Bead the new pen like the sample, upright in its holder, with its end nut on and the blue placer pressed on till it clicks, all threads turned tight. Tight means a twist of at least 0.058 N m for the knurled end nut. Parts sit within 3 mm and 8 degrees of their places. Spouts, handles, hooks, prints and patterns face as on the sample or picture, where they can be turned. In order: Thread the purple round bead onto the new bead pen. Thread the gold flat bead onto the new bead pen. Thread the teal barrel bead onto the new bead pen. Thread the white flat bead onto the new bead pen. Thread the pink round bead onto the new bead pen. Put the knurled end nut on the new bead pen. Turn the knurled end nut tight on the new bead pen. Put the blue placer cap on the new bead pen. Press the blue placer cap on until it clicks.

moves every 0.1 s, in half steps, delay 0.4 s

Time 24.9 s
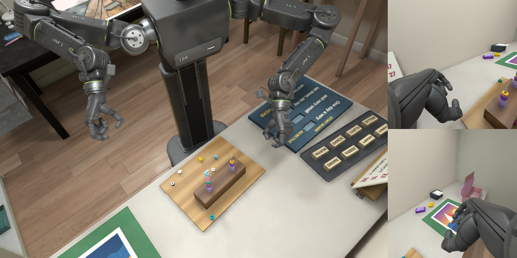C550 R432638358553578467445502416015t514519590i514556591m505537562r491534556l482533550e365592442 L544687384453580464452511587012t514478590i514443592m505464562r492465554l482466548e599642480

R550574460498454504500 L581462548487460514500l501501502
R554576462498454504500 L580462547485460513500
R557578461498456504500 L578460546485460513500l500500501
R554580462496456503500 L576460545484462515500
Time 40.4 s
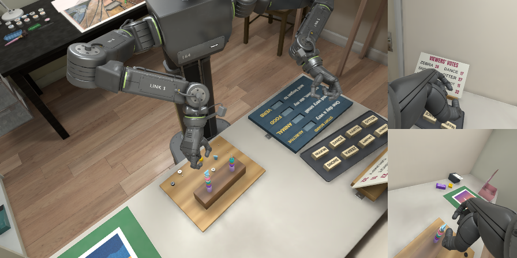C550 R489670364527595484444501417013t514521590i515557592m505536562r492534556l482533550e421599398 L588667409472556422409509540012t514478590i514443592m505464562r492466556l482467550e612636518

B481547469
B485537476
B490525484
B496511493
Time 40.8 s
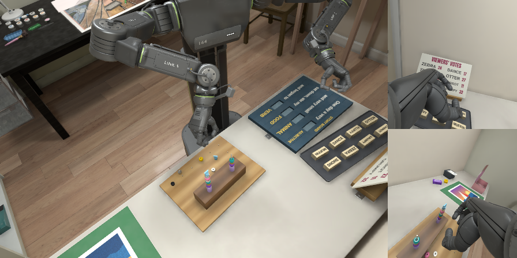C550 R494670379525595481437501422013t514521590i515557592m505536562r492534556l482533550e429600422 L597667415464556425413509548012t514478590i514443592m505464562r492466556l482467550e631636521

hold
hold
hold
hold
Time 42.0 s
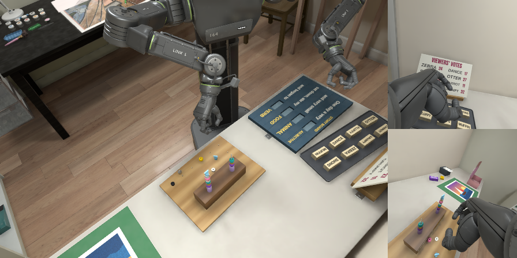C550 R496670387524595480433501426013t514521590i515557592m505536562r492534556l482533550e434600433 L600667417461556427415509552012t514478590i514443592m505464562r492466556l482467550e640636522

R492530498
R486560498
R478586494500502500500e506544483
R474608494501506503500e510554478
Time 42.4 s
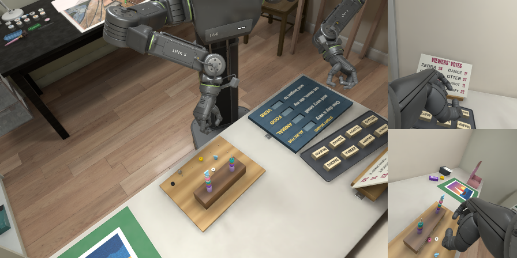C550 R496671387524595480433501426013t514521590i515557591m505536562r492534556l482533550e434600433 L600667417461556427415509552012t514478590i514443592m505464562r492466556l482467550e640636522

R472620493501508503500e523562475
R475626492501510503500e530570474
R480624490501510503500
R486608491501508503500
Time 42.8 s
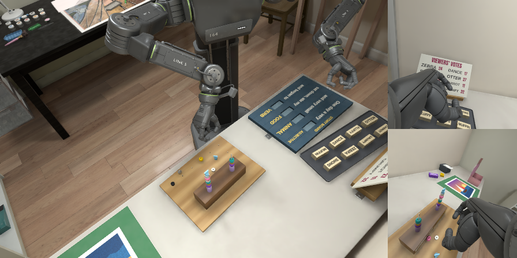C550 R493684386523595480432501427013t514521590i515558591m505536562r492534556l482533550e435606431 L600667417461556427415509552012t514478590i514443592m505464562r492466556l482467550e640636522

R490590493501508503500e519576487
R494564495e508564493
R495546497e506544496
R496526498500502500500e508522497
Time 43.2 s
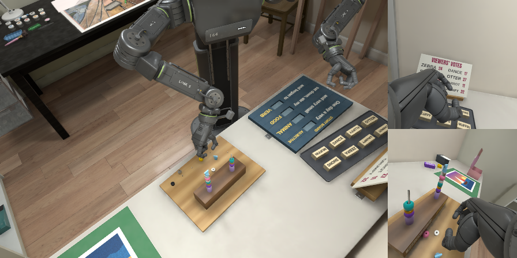C550 R489705384520596480428501431013t514521590i515558591m505536562r492534556l482533550e440619427 L600667417461556427415509552012t514478590i514443592m505464562r492466556l482467550e640636522

R499514502e510512498
R499504502e503506499
R499500502
hold
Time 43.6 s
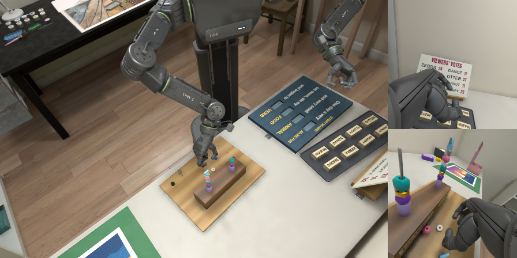C550 R489715383519596480426500432013t514521590i515558591m505536562r492534556l482533550e441627426 L600667417461556427415509552012t514478590i514443592m505464562r492466556l482467550e640636522

hold
hold
R502510496
R507522490e507528499
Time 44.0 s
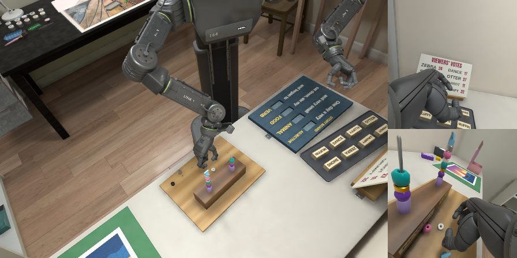C550 R489716383519596480426500433013t514521590i515558591m505536562r492534556l482533550e441628426 L600667417461556427415509552012t514478590i514443592m505464562r492466556l482467550e640636522

R511534485e512542499
R511538485e516544499
R507534490
R504526495
R501516498
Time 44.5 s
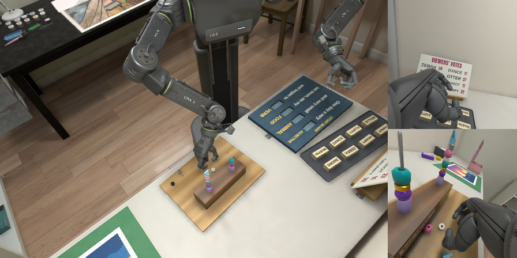C550 R490719381519596480426500433013t514521590i515558591m505536562r492534556l482533550e442631425 L600667417461556427415509552012t514478590i514443592m505464562r492466556l482467550e640636522

R499506502500498500500
hold
hold
hold
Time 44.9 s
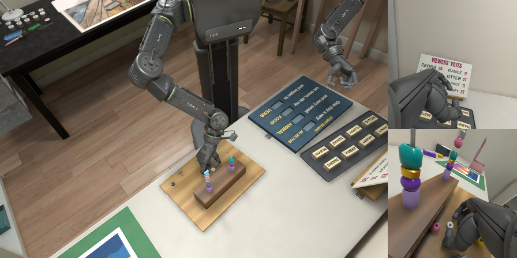C550 R491724380519596480426500433013t514521590i515558591m505536562r492534556l482533550e445636425 L600667417461556427415509552012t514478590i514443592m505464562r492466556l482467550e640636522

R500500500t500503500i500498500
R500502500t500505500i500496500
R499502502500498500500i500496501
Ri500496500
Ri501495500
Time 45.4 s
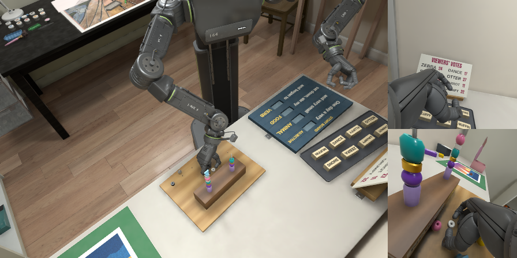C550 R491724380519596480427500432012t515522590i515558591m505536562r492534556l482533550e444636425 L600667417461556427415509552012t514478590i514443592m505464562r492466556l482467550e640636522

R497500501500498500500t500502500i501495500
Rt500502500i501495500
Rt500499500i500499500e494510504
R497502501498498499500t500502498i500498498m500500499r500500499l500500499
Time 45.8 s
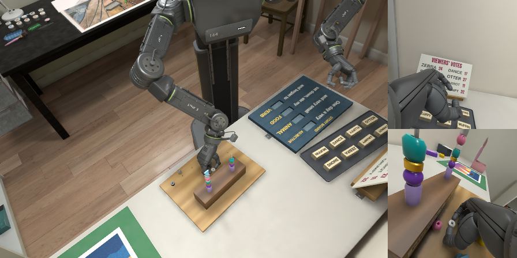C550 R491724380519596480427500431006t515525590i515552592m505536562r492534556l482533550e444636425 L600667417461556427415509552012t514478590i514443592m505464562r492466556l482467550e640636522

R497500501t500505498i500496497m500500497r500500497l501500498e488516506
R499488502500500500500t500504498i500497498
R502468501500500500500t500502499i500498499m500500497l501500498
R504438502500490500500t500501500i500499500m500500497r500500498l500500498
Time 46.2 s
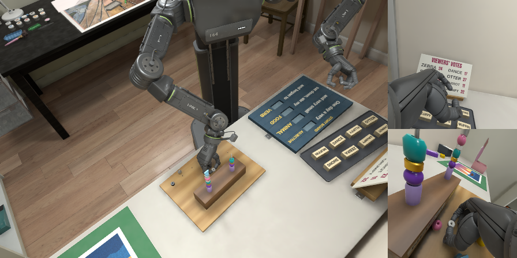C550 R491724380519596480428500431005t515525590i515550592m505536562r492534556l482533550e443637426 L600667417461556427415509552012t514478590i514443592m505464562r492466556l482467550e640635522

R508410502500476500500r500500498l500500498
R512388499500464500500t500502500i500497500m500500498r500500498e456430508
R518378495500458500500t500503499i501496499m500501498r500501498l500501499e458420513
R526378488500454500500t500504499i501496498l500501499e467426513
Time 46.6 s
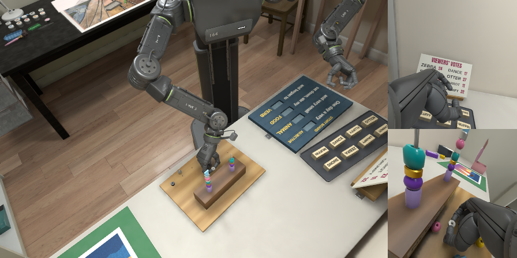C550 R491718380520596481430500429004t515526590i515550591m506536558r492534552l482533547e441636426 L600667417461556427415509552012t514478590i514443592m505464562r492466556l482467550e640636522

R535384482500454500500t500505498i501495497m500501498r499501498l500501498e479436512
R543404476500460500500i500496498m500500498e495450506
R543428474501468498500t500503499i500498499m500500499e508464502
R539452479501476498500m500500501r500501500
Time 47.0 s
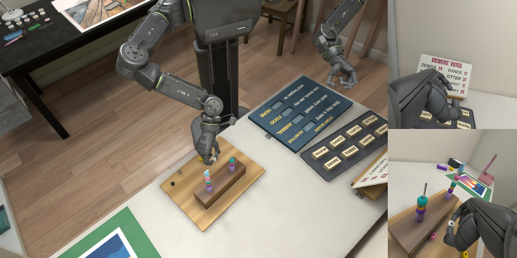C550 R494700379523596485447500415004t515526590i515549592m506537556r492534550l482534546e434623428 L600667417461556427415509552012t514478590i514443592m505464562r492466556l482467550e640636522

R529468485498484499500t500502499l500500501
R518482491498490499500
hold
R503496499
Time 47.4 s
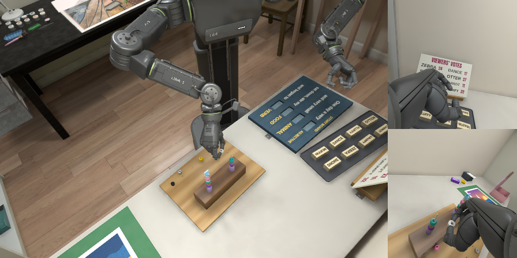C550 R503686375526596491467500406004t515526590i515550592m506537555r491535549l482534544e434616429 L600667417461556427415509552012t514478590i514443592m505464562r492466556l482467550e640636522

hold
hold
hold
R505502498
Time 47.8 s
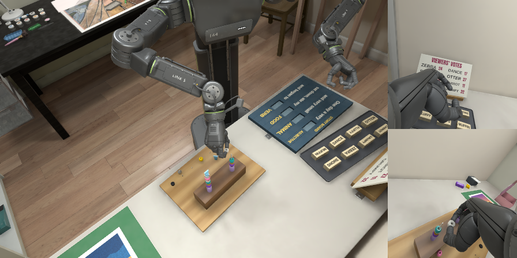C550 R504684373526596492470500405005t515526590i515550592m506537555r492535549l482534545e435615429 L600667417461556427415509552012t514478590i514443592m505464562r492466556l482467550e640636522

R512506497
R518510495
R518514495
R510518498
R504522500
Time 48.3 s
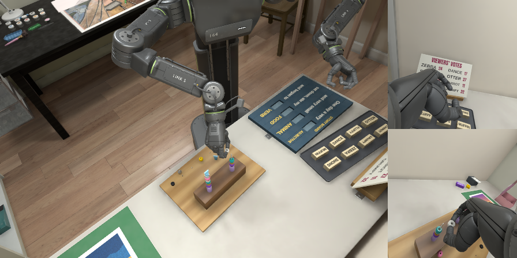C550 R505685373526596492470500405005t515526590i515550592m506537555r492535549l482534545e436615428 L600667417461556427415509552012t514478590i514443592m505464562r492466556l482467550e640636522

R499530502
R499538502
R497536501e512516494
R499528502
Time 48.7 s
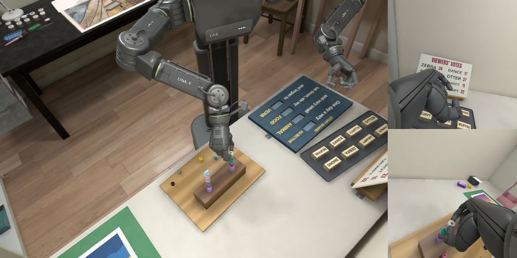C550 R508688372526596492470500405005t515526590i515550592m506537555r492535549l482534545e438617427 L600667417461556427415509552012t514478590i514443592m505464562r492466556l482467550e640636522

hold
hold
hold
R497500501r500500501
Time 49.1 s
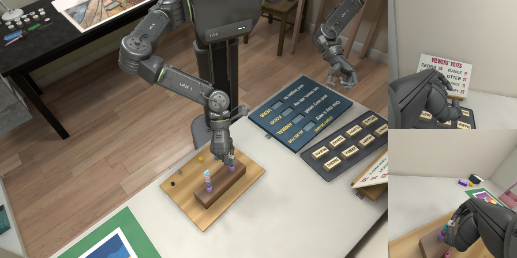C550 R508694372526596492470500405005t515526590i515550592m506537555r492535549l482534545e440620426 L600667417461556427415509552012t514478590i514443592m505464562r492466556l482467550e640636522

R495500502t500501500i500499500r500500501
R488498506t500499500i500501500r500500499
R478494509t500498500r500500499
R462492515499506497500t500498500i500502500
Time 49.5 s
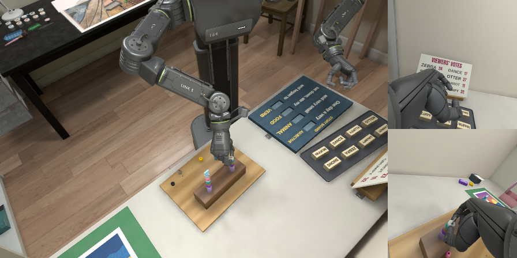C550 R508695372526596492470500405005t515526590i515549591m506537555r492535550l482534545e440620426 L600667417461556427415509552012t514478590i514443592m505464562r492466556l482467550e640636522

R449492522496512494500t500497500i500503500
R445504531494522490500t499494500i499508500m500499503r500500502l500499502
R451520538491532487500t499496500m500499504l500499503
R460538543490538484500i499505500m500500505r500498503e473534509
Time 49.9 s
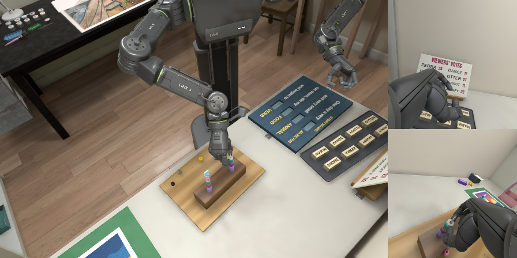C550 R504694374527596491468500405008t515524590i515551592m506537555r492535549l482534545e437620427 L600667417461556427415509552012t514478590i514443592m505464562r492466556l482467550e640636522

R469552541489540481500m500500504r500498503l501499502e488544506
R480566537489540481500l501500501e505554498
R488574530489540481500r500500502l501500501e516560494
R495572520490536484500l500500501
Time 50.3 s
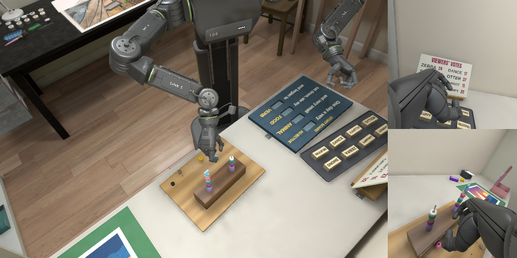C550 R496698380532593480451498413015t514520590i514559592m506537560r492534552l482533548e429624430 L600667417461556427415509552012t514478590i514443592m505464562r492466556l482467550e640636522

R499564511491530487500r500500502l500500501
R501550503494522490500
R502536501495516493500r500500501
R501522498
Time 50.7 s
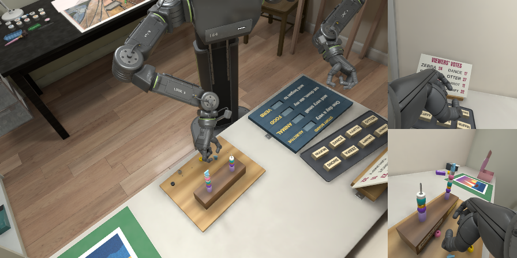C550 R494710384535587467433499426016t514520590i514559592m506537562r492534554l482533549e431633430 L600667417461556427415509552012t514478590i514443592m505464562r492466556l482467550e640636522

R500512500
hold
hold
hold
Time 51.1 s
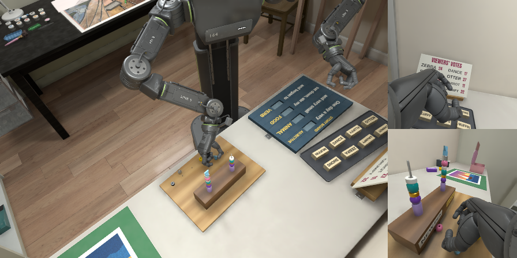C550 R494716383535585461426500432016t514520590i514559592m506537562r492533555l482533550e434640429 L600667417461556427415509552012t514478590i514443592m505464562r492466556l482467550e640636522

R504504497
R509510491
R515518483
R520524476e522530500
R518526480
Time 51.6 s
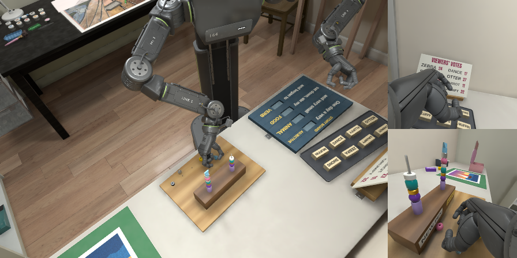C550 R495717383535585461426500432016t514520590i514559592m506537562r492533555l482533550e435641429 L600667417461556427415509552012t514478590i514443592m505464562r492466556l482467550e640636522

R513526486
R508520493
R504516495
hold
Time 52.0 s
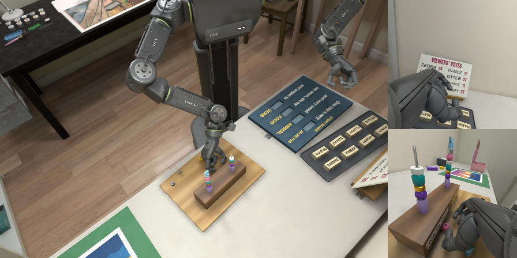C550 R498720379535585461426500433016t514520590i514559592m506537562r492533555l482533550e438645429 L600667417461556427415509552012t514478590i514443592m505464562r492466556l482467550e640636522

hold
hold
hold
Rt501504501i501495500
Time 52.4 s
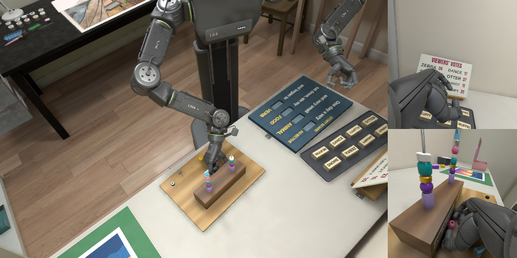C550 R499724378535585461426500432016t514520590i514559592m506537562r492533555l482533550e440647429 L600667417461556427415509552012t514478590i514443592m505464562r492466556l482467550e640636522

R497498501500498500500
Rt501504500i501495500
Rt500503500i500495500
R499500502498498499500i500495500
Ri500497500
R499500502500498500500t500500499i500498499
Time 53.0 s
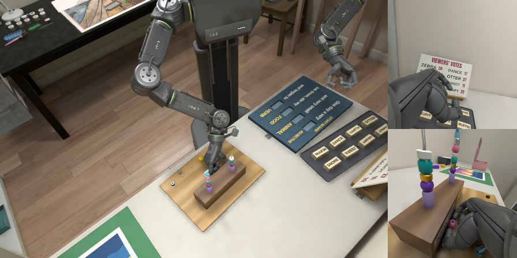C550 R499724378536585461427500432010t515523591i515554592m506537562r492533555l482533550e440647429 L600667417461556427415509552012t514478590i514443592m505464562r492466556l482467550e640636522

R499496502500498500500t500503498i501497498m500500498r500500498l500500498
R497488501m500500497l501500498
R495474502r500500497
R488448501500488500500i500497499m500500497l501500498
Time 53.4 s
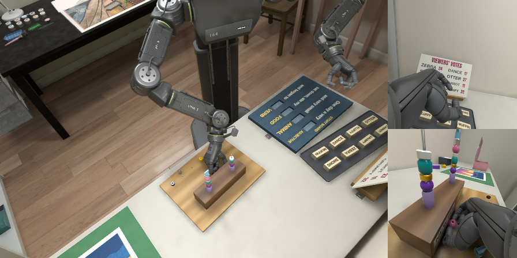C550 R499724378536585461427500431007t514524591i515551592m506537562r492533555l482533550e440647429 L600667417461556427415509552012t514478590i514443592m505464562r492466556l482467550e640636522

R481422502500476500500r500500498e446444507
R480400499501462498500m500500498r500501498e429426515
R483388498501456498500l500501499e425420522
R494386495500454500500t501503499i501496498m500500498r500501498e432424525
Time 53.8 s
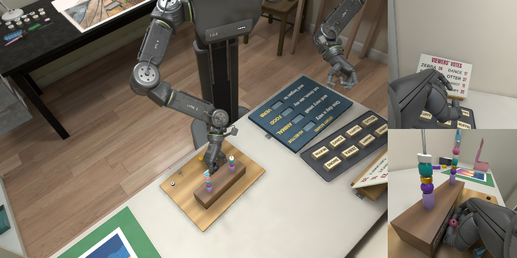C550 R499720378537585462429500430006t514525590i515551591m506537559r492533553l483533548e438645429 L600667417461556427415509552012t514478590i514443592m505464562r492466556l482467550e640636522

R504390491500452500500t501504499i501495498l500501498e447432523
R517402484500452500500i501494498m500500498r500501498e467442518 Le499502497
R527418480500454500500i501495498m500501498e484450510
R532438480500458500500t500502499i500497499m500501499e499462502
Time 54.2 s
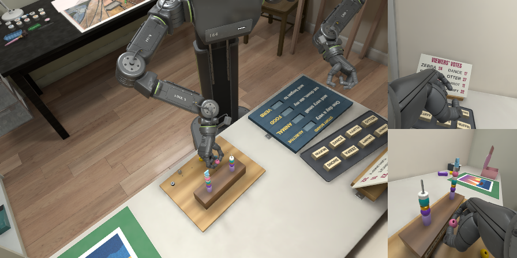C550 R496705378544585471445500417006t514525590i515551591m506537557r492534551l483533546e425632432 L600667417461556427415509552012t514478590i514443592m505464562r492466556l482467550e640636522

R534458481501464498500m500500501e508470497
R527474484499472497500e514476494
R519484489498480499500r500500501l500500501e512486494
R512490494
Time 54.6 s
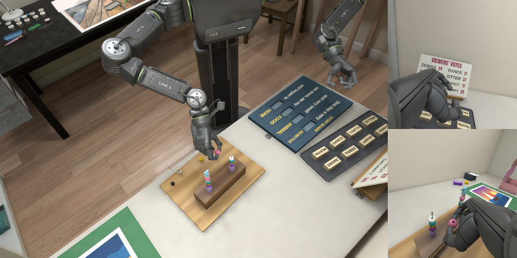C550 R500689376550585484470500405006t515525590i515550591m506537554r492535549l482534544e421623435 L600667417461556427415509552012t514478590i514443592m505464562r492466556l482467550e640636522

R505496498500494500500
hold
hold
R499498502
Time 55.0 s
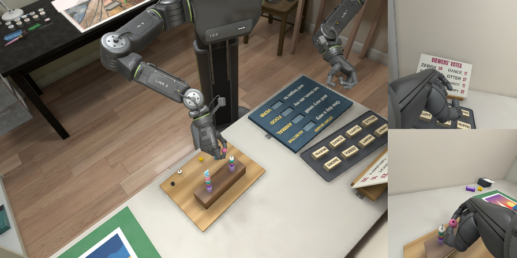C550 R504684373552585492486500401006t515525590i515550592m506537555r492535549l482534545e423620434 L600667417461556427415509552012t514478590i514443592m505464562r492466556l482467550e640636522

hold
hold
R504500502504500500500
R511502501509500500500
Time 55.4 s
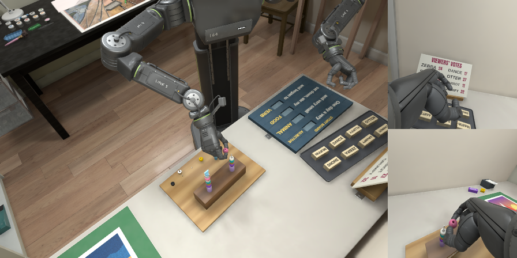C550 R505684373553585493487500401006t515525590i515550592m506537555r492535550l482534545e423620434 L600667417461556427415509552012t514478590i514443592m505464562r492466556l482467550e640636522

R521506499513500500500
R525510499516500499500
R521512499513500500500
R511516501
R502522501
R498530504
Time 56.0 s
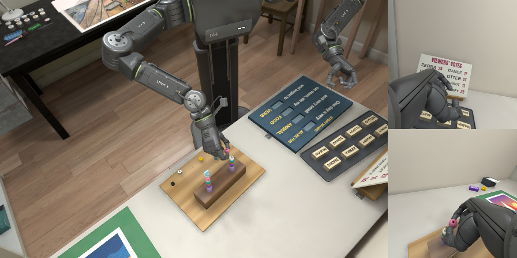C550 R508685372553585499487507401006t515525590i515550592m506537555r492535550l482534545e427618432 L600667417461556427415509552012t514478590i514443592m505464562r492466556l482467550e640636522

R498530504
R499524502e506510496
R499516502
R499506502
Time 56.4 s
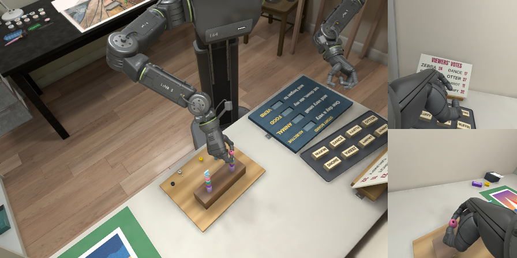C550 R509688372553585502487510401006t515525590i515550592m506537555r492535550l482534545e429620430 L600667417461556427415509552012t514478590i514443592m505464562r492466556l482467550e640636522

hold
hold
Rt500501499i501498499
R497498501t500500501i500499500
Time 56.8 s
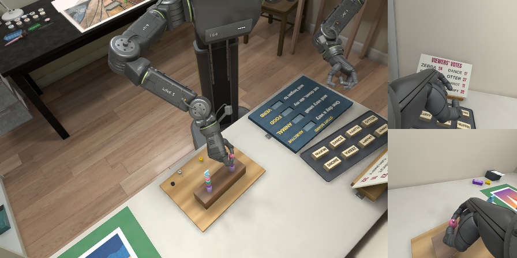C550 R509692372553585502487510401006t515525590i515550592m506537555r492535550l482534545e430622430 L600667417461556427415509552012t514478590i514443592m505464562r492466556l482467550e640636522

R489496504t500499500i500501500
R475494506t500498500i500502500
R451494510t500497500i500503500
R425498513500502500500t500497500
